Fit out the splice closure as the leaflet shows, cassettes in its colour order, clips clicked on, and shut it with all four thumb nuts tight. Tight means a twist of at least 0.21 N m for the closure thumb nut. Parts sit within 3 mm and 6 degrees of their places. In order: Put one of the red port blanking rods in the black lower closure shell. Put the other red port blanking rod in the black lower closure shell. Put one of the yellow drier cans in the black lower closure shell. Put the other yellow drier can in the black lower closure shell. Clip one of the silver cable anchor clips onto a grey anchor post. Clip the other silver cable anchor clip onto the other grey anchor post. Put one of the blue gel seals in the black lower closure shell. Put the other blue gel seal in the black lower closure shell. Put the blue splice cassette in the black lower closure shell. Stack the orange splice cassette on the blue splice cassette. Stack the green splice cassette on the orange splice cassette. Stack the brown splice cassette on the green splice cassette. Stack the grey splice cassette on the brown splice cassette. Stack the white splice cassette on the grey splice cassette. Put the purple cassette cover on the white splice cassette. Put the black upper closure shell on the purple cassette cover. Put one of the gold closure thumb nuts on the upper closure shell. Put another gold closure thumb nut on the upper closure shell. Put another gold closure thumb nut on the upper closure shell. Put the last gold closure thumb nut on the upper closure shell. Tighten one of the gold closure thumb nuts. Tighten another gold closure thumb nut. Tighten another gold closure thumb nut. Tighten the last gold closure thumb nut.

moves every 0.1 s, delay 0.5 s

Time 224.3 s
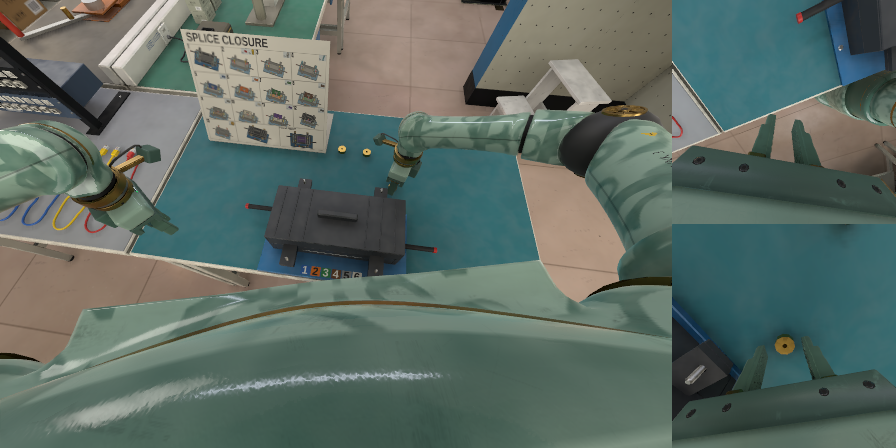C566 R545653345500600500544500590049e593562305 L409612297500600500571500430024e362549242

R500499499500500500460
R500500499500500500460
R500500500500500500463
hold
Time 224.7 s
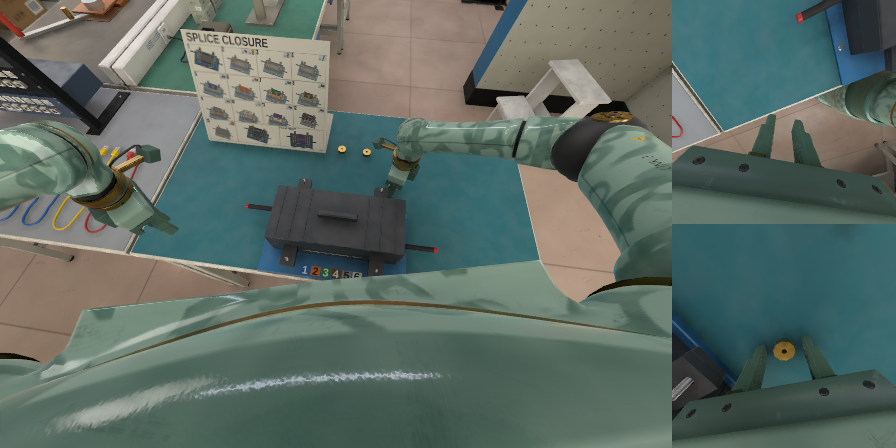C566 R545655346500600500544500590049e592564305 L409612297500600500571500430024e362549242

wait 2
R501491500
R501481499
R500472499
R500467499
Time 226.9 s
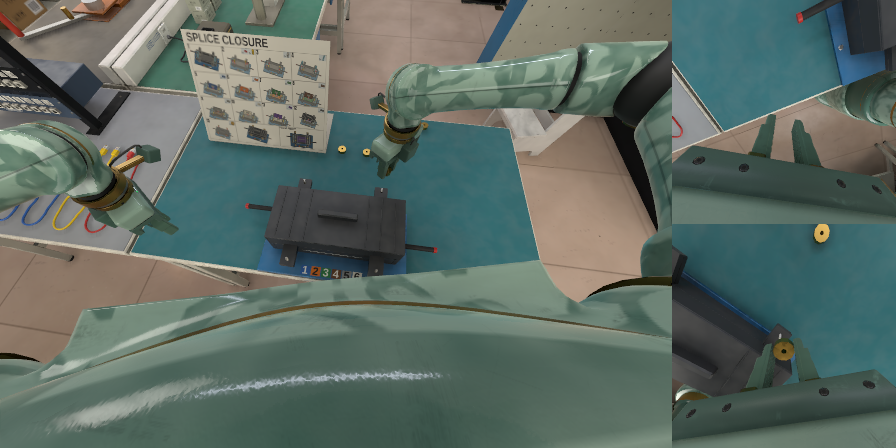C566 R531622336501600500576500565026e594543309 L409612297500600500571500430024e362549243

hold
hold
hold
R501500499
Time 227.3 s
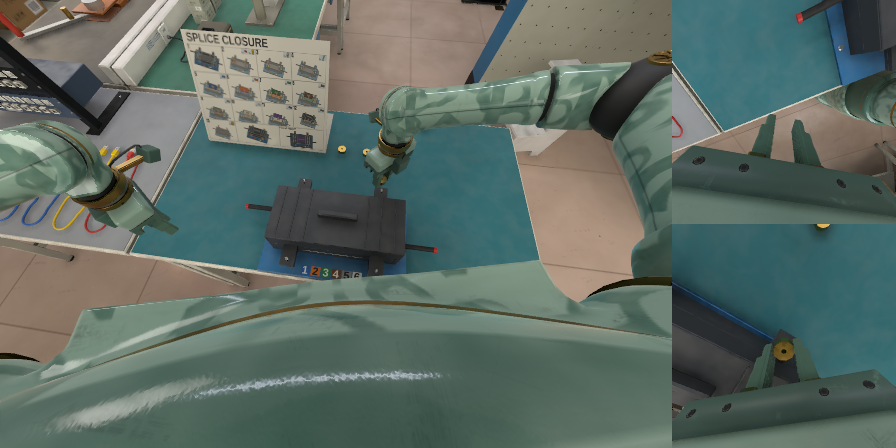C566 R530630335500600499580500560026e592548309 L409612297500600500571500430024e362549243

R502501497
R503501495
R503501495
R503502495
R503502495
R503503496
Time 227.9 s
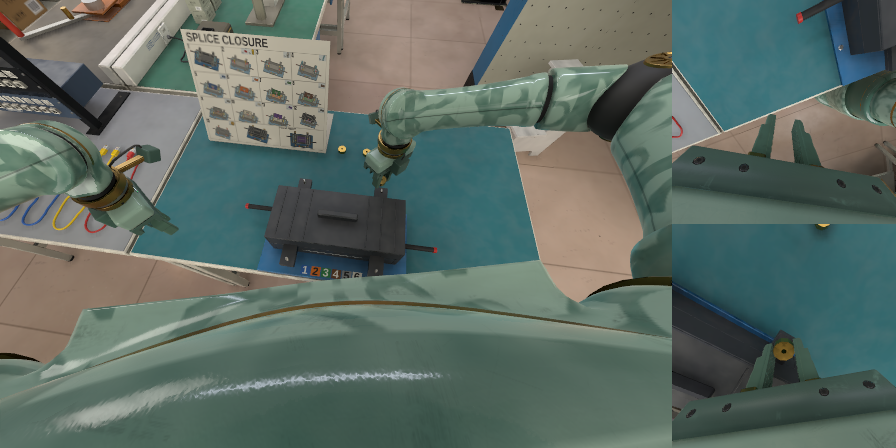C566 R530631335500600500580500560026e592549309 L409612297500600500571500430024e362549242

R501504497
R500505499
R500505500
R500505500
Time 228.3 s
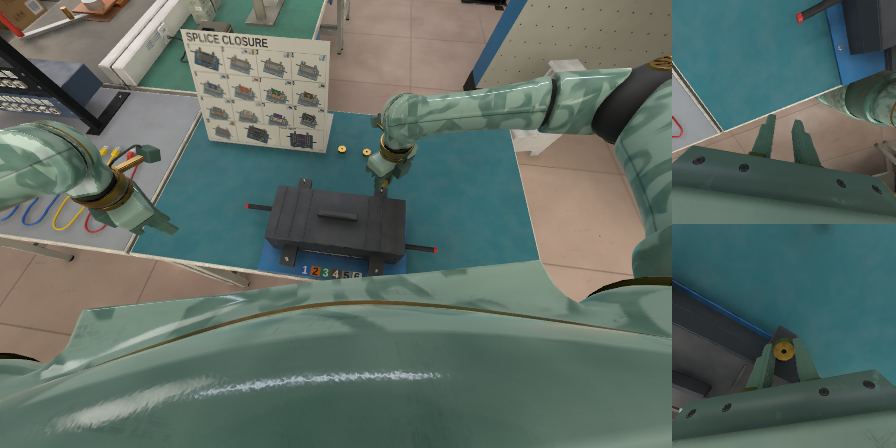C566 R531632333500600500580500560026e593549309 L409612297500600500571500430024e362549243

R500505500
R500505500
R500505499
R500506499
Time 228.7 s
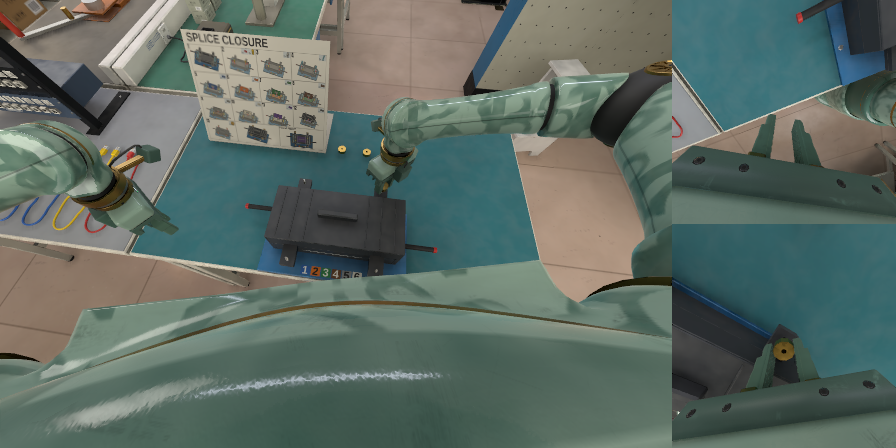C566 R532633332500600500580500560026e594550308 L409612297500600500571500430024e362549243

R500506500
R500499500
hold
hold
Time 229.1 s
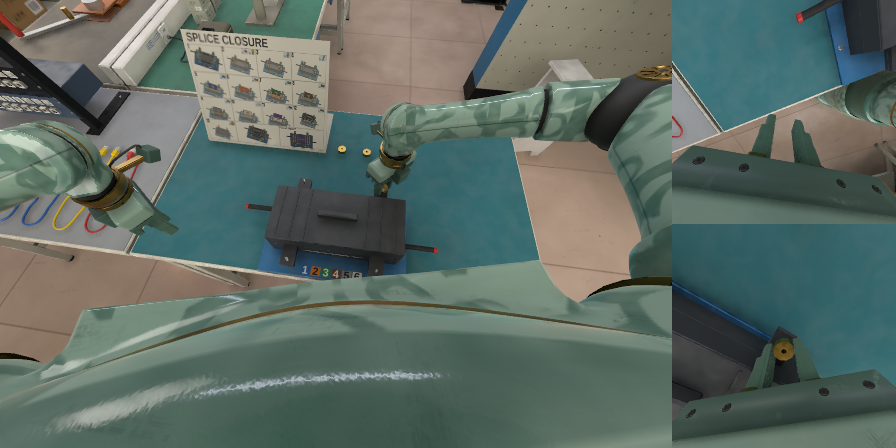C566 R532636332500600500580500560026e593551308 L409612297500600500571500430024e362549243

hold
hold
hold
R500499499500500500511
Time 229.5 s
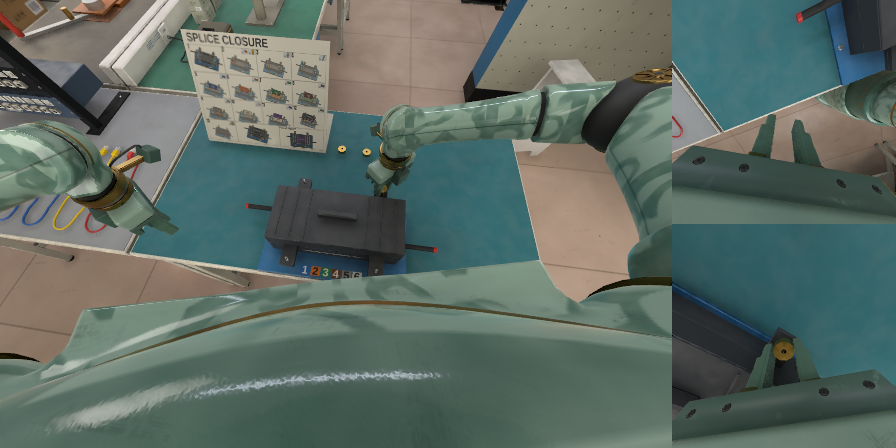C566 R532637332500600500580500560026e593552308 L409612297500600500571500430024e362549243

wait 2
R500495500
R500488500
R500480499
R501474499
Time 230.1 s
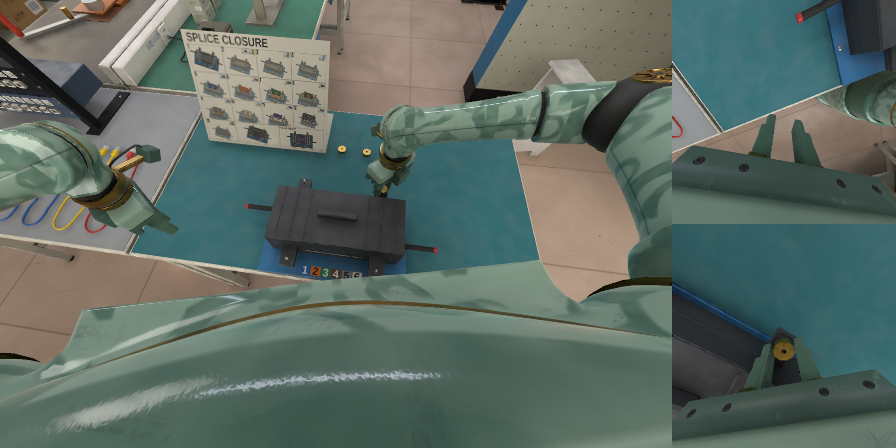C566 R532637332500600500580500560037e593552308 L409612297500600500571500430024e362549242

R501471499
R500471500500500500512
R500473500
R500477499
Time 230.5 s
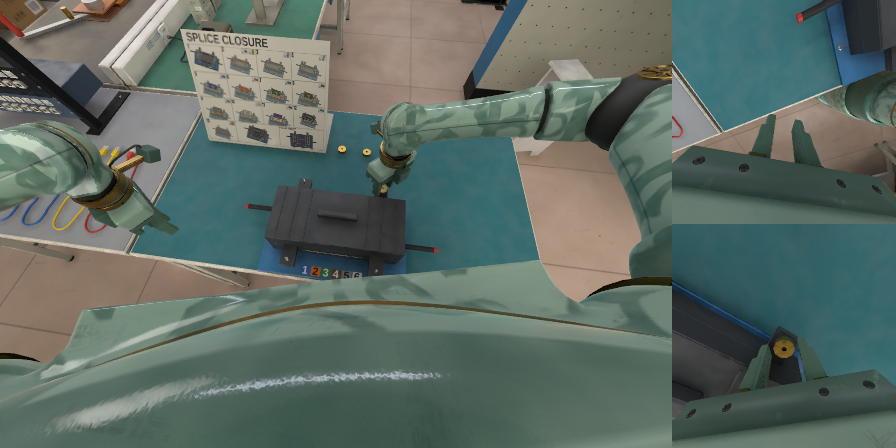C566 R532634332500600500580500560037e593551308 L409612297500600500571500430024e362549242

R500485499
R500493500
hold
hold
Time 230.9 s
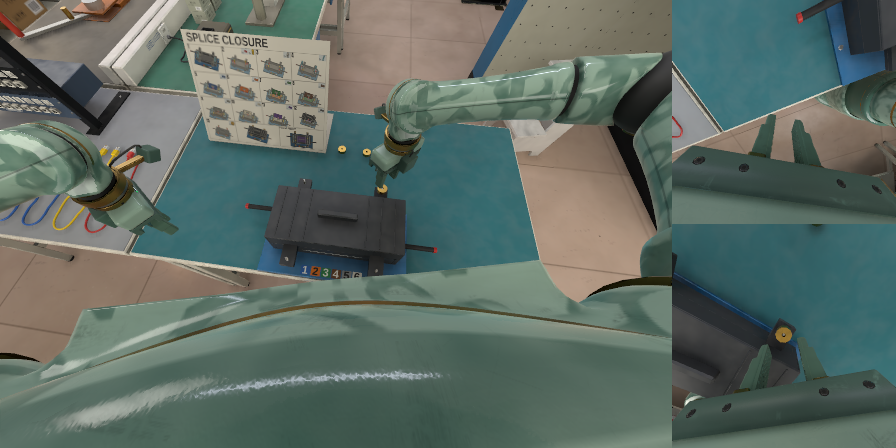C566 R532623332500600500580500560037e596544308 L409612297500600500571500430024e362549243

hold
hold
B500500501
B500498506
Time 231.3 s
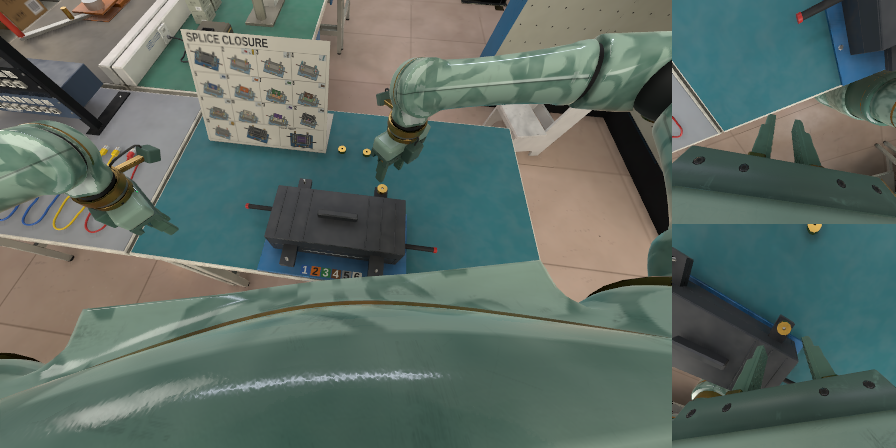C566 R532616332500600500580500560049e597540308 L409612297500600500571500430024e362549243

B499496516
B498493528
B498491539
B497488550
B497486558
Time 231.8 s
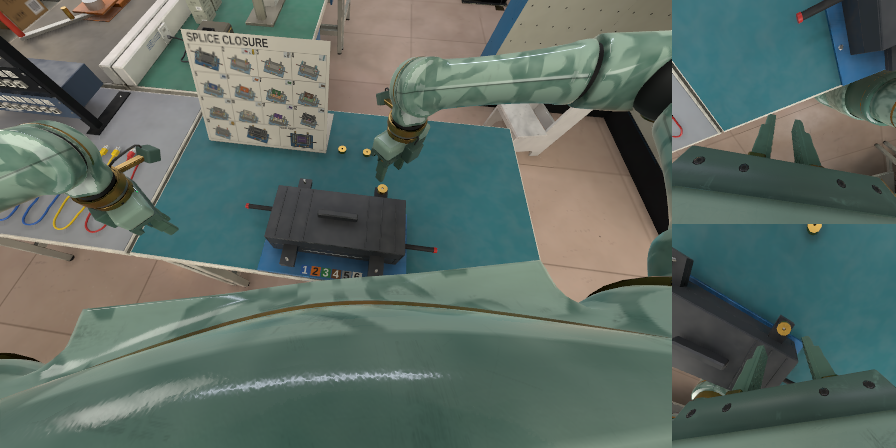C566 R532616332500600500580500560049e597540308 L409612297500600500571500430024e362549243

B497484566
B497482571
B496481576
B496481579
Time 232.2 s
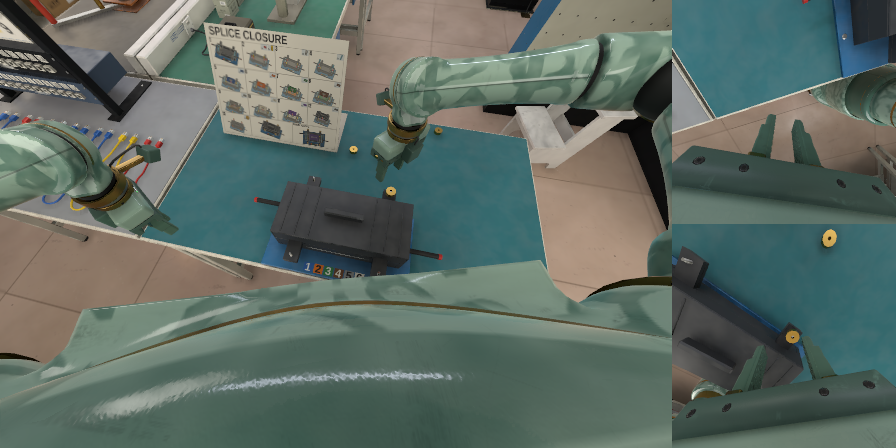C566 R532616332500600500580500560049e597540307 L409612297500600500571500430024e361549245

R500499499 B496480581
B496480579
B496481577
B497482574
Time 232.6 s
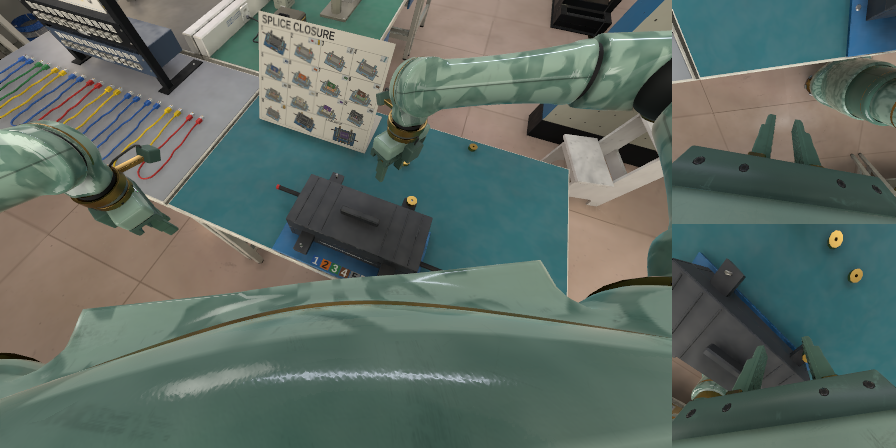C566 R532616332500600500580500560049e598540306 L409612297500600500571500430024e361549246

B497483568
B497485561
B497487552
B497490543
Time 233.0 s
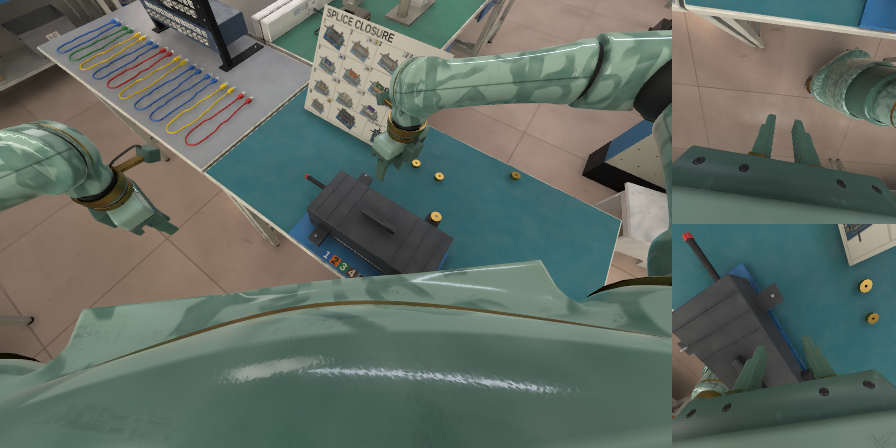C566 R532616332500600500580500560049e598540306 L409612297500600500571500430024e361549247

B498492532
B499495521
hold
hold
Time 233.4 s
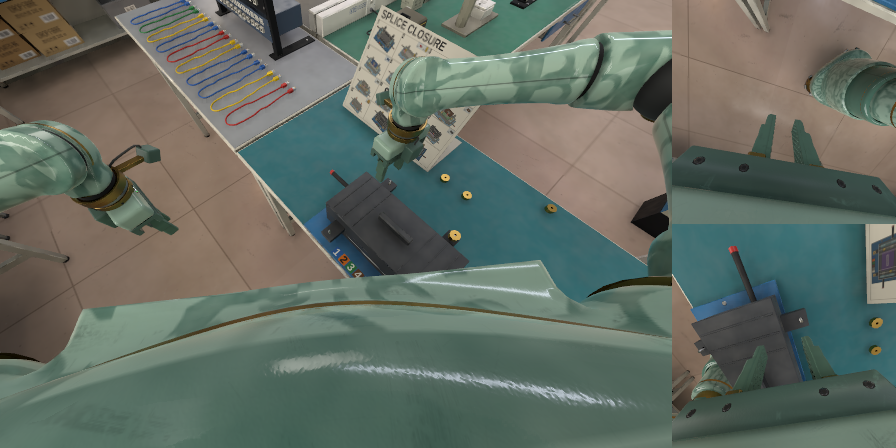C566 R532616332500600500580500560049e597540306 L409612297500600500571500430024e361549245

hold
hold
hold
R510500499500502500500
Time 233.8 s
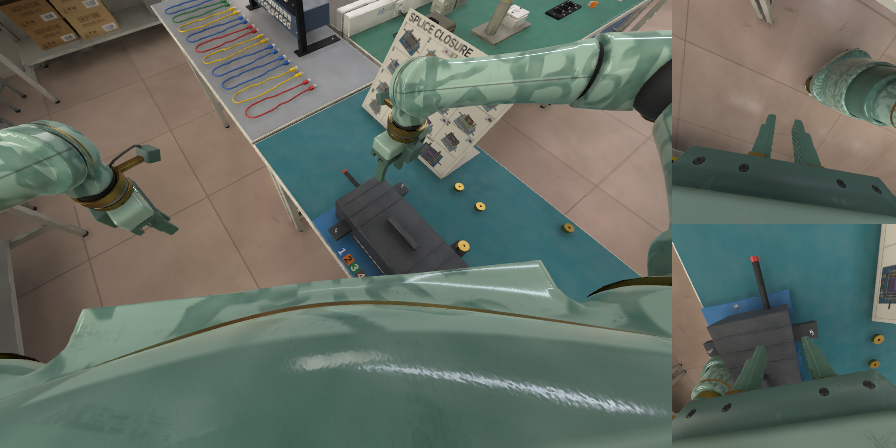C566 R532616332500600500580500560049e597540308 L409612297500600500571500430024e362549243

R521500498500504500500
R531500498500507500500
R537500497500509500500
R545500497500512500500
R550500496500514500500
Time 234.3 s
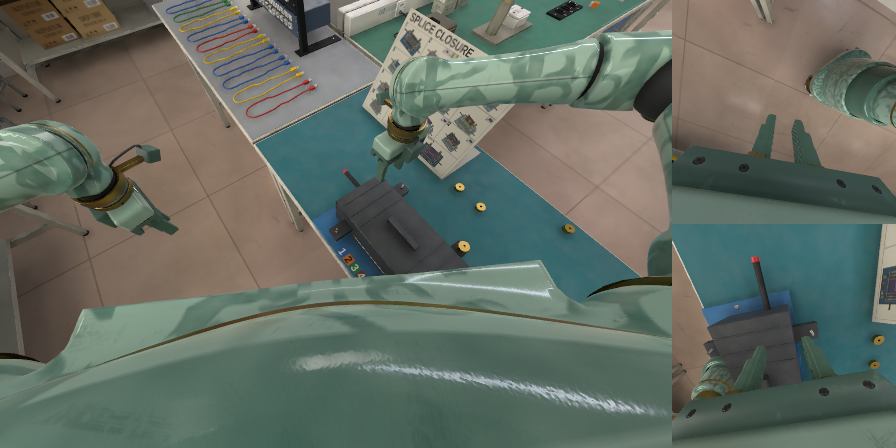C566 R532616332500600500580500560049e596540308 L409612297500600500571500430024e362549243

R554500496500516500500
R555500496500518500500
R554500496500519500500
R553500496500519500500
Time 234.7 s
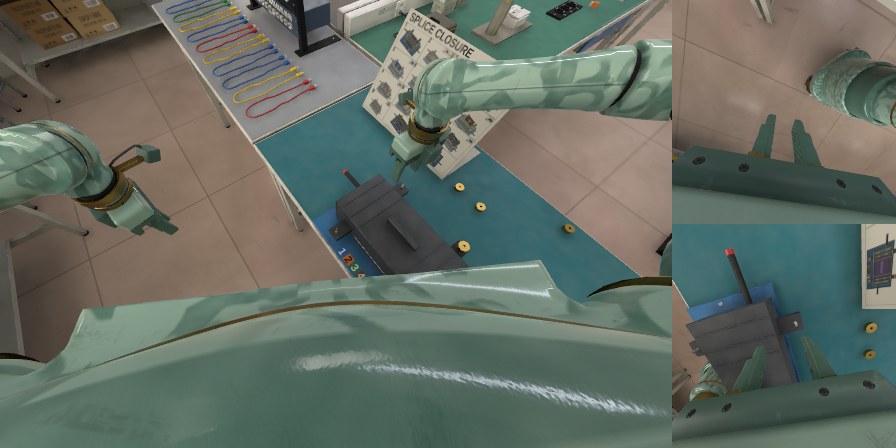C566 R544616331500600500586500552049e606540302 L409612297500600500571500430024e362549243

R553500496500518499500
R552500496500518499500
R553502496500519500500
R552505496499518500500
